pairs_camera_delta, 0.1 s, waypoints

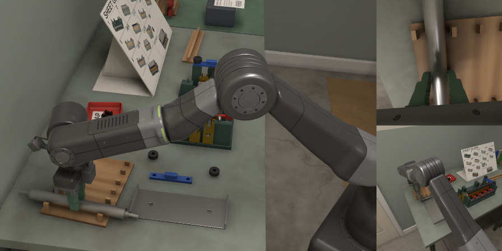R -256 171 1148, -6 77 63, 22 -61 76, 25. Base. Camera 901, 5 -78 -63

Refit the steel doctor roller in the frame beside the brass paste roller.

position x=+2 y=-20 z=-16 rotation rx=-0.2 ry=+0.1 rz=+0.1 grip=-25 | base forward=+1 left=+0 turn_left=+0.0
